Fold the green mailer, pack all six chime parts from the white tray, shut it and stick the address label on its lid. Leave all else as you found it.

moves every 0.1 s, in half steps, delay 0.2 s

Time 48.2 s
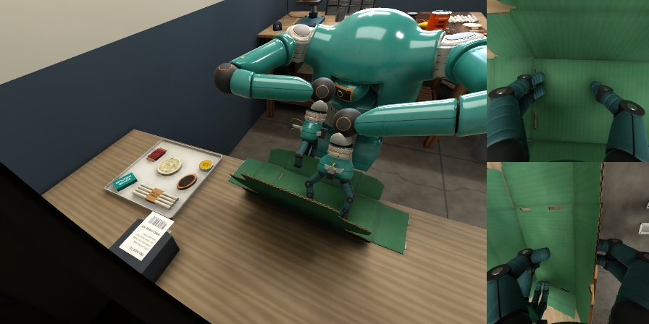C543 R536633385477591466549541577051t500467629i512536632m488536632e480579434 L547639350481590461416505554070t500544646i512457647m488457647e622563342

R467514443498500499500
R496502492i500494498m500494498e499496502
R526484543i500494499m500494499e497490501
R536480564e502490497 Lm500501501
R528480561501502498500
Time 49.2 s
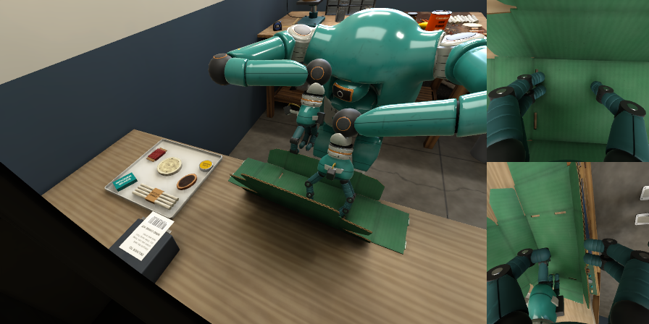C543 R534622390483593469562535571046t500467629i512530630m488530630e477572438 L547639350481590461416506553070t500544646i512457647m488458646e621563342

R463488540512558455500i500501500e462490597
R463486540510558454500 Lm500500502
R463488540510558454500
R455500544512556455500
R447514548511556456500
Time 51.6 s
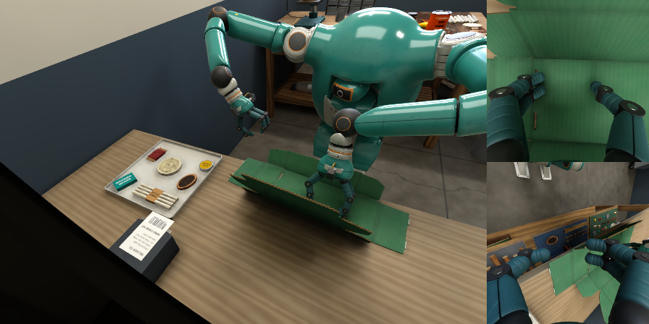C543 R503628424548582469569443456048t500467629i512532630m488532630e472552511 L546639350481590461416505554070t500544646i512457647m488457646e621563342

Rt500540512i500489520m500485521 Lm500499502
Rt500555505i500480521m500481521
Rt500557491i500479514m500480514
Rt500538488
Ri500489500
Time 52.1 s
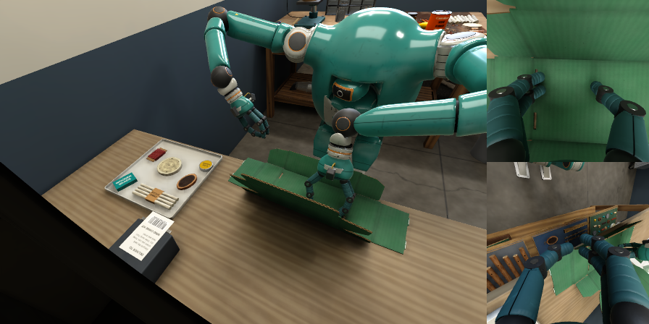C543 R503628424548582469569443456000t500509643i512524653m488522654e472552511 L546639350481590461416506553070t500544645i512457647m488457647e621563342

Rt500519487i500488499m500488498
Rt500518488m500488498 Lm500499501
R512516486t500518486i500489499m500488499
R537546465t500513489i500489499
R546558447t500513489i500488499m500487499
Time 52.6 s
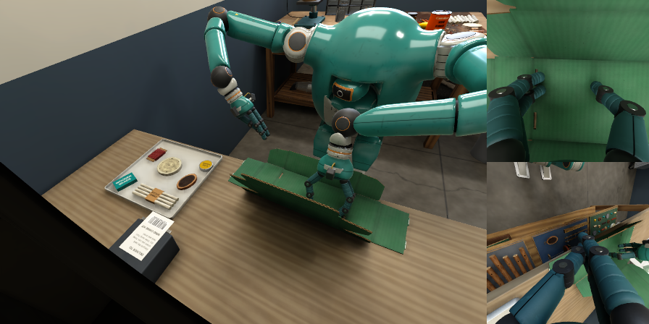C543 R503628423548582469569443456000t500523642i512525658m488524657e472552511 L546639350481590461416506553070t500544645i512457647m488457647e621562342

R534548441t500516487e475576441
R512524438t500517485i500490499m500489499e484552443
R488498436t500519484i500489499m500489499e490540447
R481484433t500518484e493532447
R495480431500500500500
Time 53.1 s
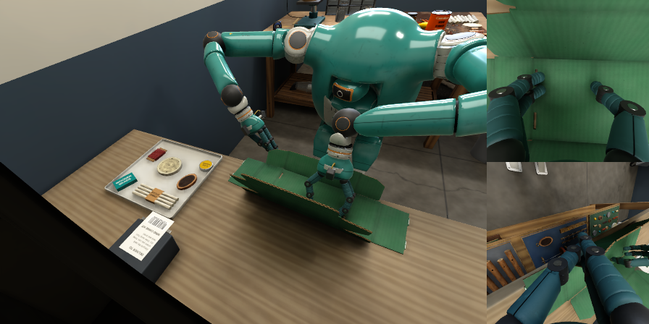C543 R511638409548582469569442456000t500521643i512524658m488524658e465570498 L546639350481590461416506553070t500544645i512457647m488457647e621563342

R512482430t500519483
R523488431t500517484i500490499m500490499 Lt500504500
R535498439t500519482
R547508453t500519481m500490499
R558518477t500516485
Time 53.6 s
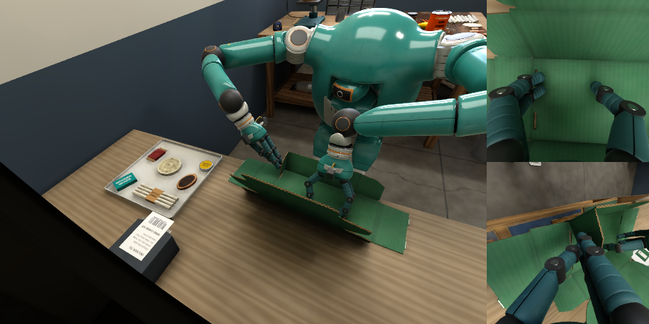C543 R512634390548582469569442456000t500520643i512523658m488523658e464578482 L546639350481590461416506553070t500544645i512457647m488457647e621563342

R561526503t500516484
R526514508i500491499m500491499 Lt500503501
R461488493t500515485
R413476486i500492499
R397482497t500516484
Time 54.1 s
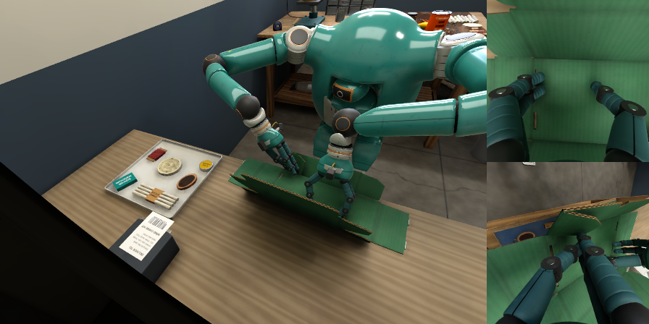C543 R520636386548582468569442456000t500519642i512522658m488522658e465582474 L546639350481590461416506553070t500544645i512457647m488457647e621563342

R396494503t500516484i500493499m500493499
R395504493
R397508480t500517483
R397512473t500517484
R409512456t500517483
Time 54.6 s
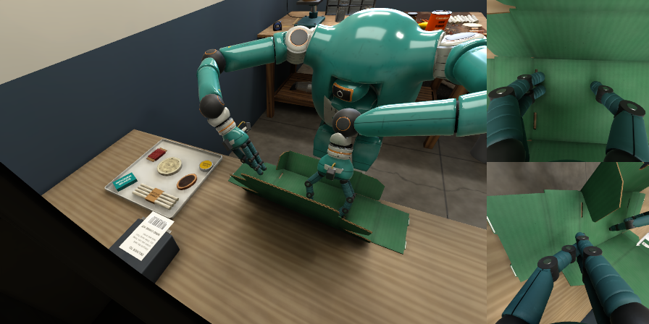C543 R495634386549582469569442456000t500516642i512520657m488520657e464580478 L546639350481590461416506554070t500544646i512457647m488457647e621563342

R426512432499500502500t500521480
R454514419t500519482 Lm500499501
R486518422501500503500
R519516445
R545508480
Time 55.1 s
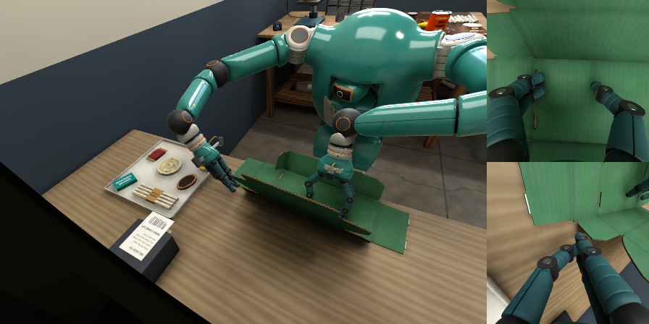C543 R476638369549581469569442456000t500516642i512519657m488520657e469586457 L546639350481590461416506554070t500544646i512457647m488457647e621563342

R554500513 Lt500503500
R551490535
R551484538t500517484
R560484529501500498500t500519482 Lm500499501
R567486515t500521480
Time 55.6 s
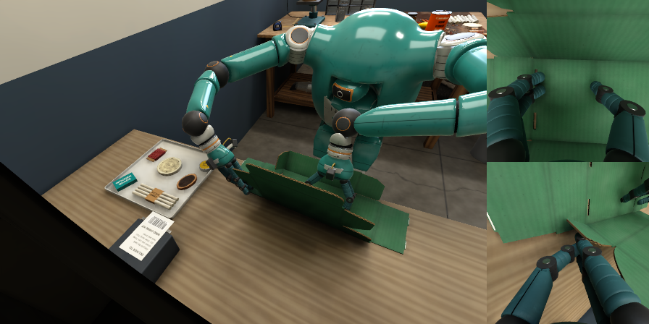C543 R489636372548582468569443456000t500516641i512519657m488520657e467585464 L546639350481590461416506554070t500544645i512457647m488457646e621563342

R569492502t500519483i500496500
R565500487
R558508472
R542516454
R518524442
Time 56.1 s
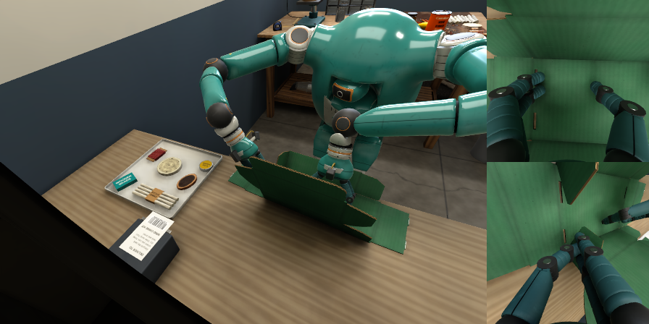C543 R507635371548582469569443456000t500516641i512519657m488519657e468585463 L546639350481590461416506554070t500544645i512457647m488457646e621563342

R501514471
R488490531t500518483e486482534
R471478573t500517484
R453480579
R448484564498492503500t500517484
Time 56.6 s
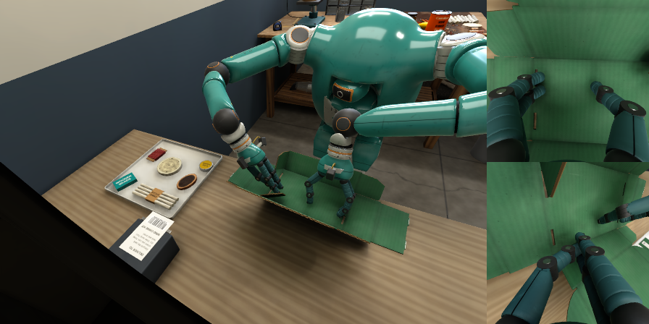C543 R508635370548582469569443456000t500517641i512520657m488520657e469585459 L546639350481590461416506554070t500544645i512457647m488457646e621563342

R459488545493478510500 Lm500499502
R469488530486456520500
R477484523477430533500t500520481
R482482519471416538500t500518483
R486484517471416538500t500517484i500496499
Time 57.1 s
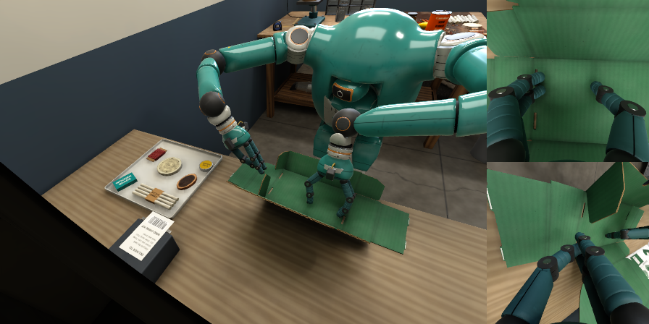C543 R497631384545585473584449480000t500517641i512520657m488520657e465579474 L546639350481590461416506554070t500544645i512457647m488457647e621563342

R487486515472420537500t500517483
R488484514472420537500t500520481i500496500
R488484514472420537500t500516485i500499500
R489486516472422537500t500519482
R491490513479440530500t500516485i500497500e499480516
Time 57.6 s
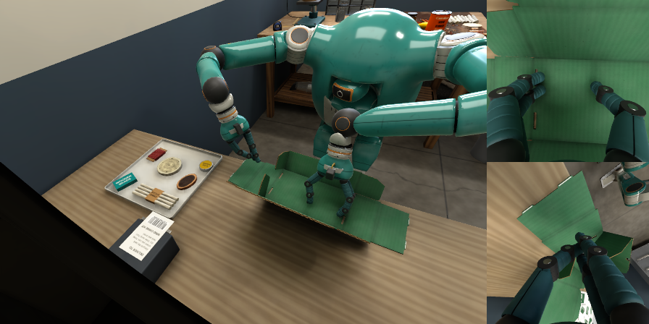C543 R493626390531593479580487558000t500517640i512520657m488520657e464576475 L546639350481590461416506553070t500544645i512457647m488457647e621563342

R495496504491472513500
hold
Rt500517484i500493499
R499502497500500500500t500516485
Rt500511489i500497500m500499500 Lm500499501
Rt500490501i500513500m500515500
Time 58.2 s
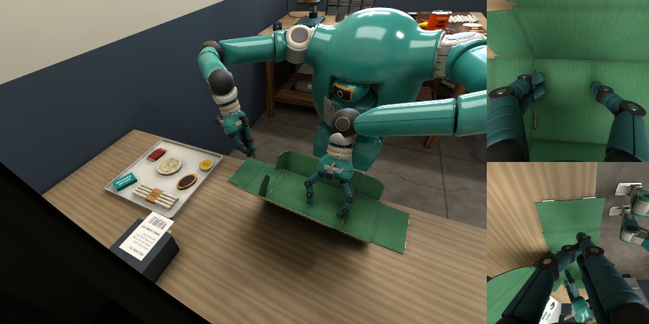C543 R491624392522595477556507583000t500518640i512521658m488520657e464573478 L546639350481590461416506553070t500544645i512457647m488457647e621563342

Rt500458510i500535497m500540496
Rt500424508i500547493m500550492
Rt500414500i500544490m500546490 Lt500503501
Rt500439493i500529491
Rt500469492
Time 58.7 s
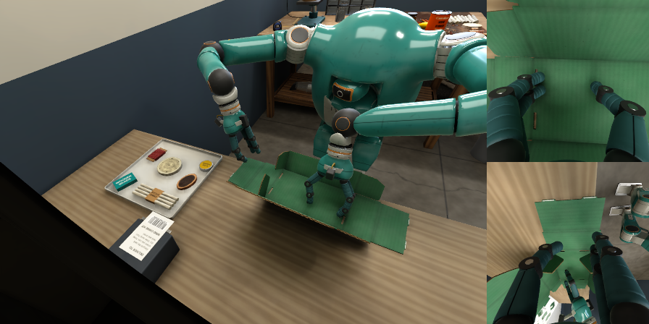C543 R491624392522595477555507583068t500468651i512554655m488553655e464573478 L546639350481590461416506554070t500544645i512457647m488457647e621563342

Ri500506497m500510495
Rt500498499i500502499m500507497
Rt500500501
Rt500501501 Lt500503500
R497502501499490502500t500513501i500491500m500493498
